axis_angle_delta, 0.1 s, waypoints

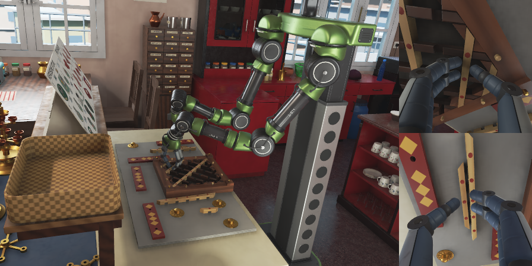R 493 -308 87, -8 9 -99, 0 100 9, 15, tips 0 -17 145, 12 15 147, -12 15 146. L 584 -51 58, -7 4 -100, 71 -70 -8, 13, tips 0 15 145, 12 -14 147, -12 -15 146. Base. Camera 961 1331 808, -31 -87 -37, -95 31 8

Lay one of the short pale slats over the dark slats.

right position: 0.1 0.1 0.0; gripper: 1.5; thumb: 0.0 0.0 0.0; index: 0.0 0.0 0.0; middle: 0.0 0.0 0.0
left position: 0.3 -0.3 1.3; rotation: -0.69 -0.72 0.00 0.5; gripper: 1.8; thumb: 0.0 0.3 0.0; index: 0.0 -0.3 0.0; middle: 0.0 -0.1 0.0
base: 0.1 0.0 0.0
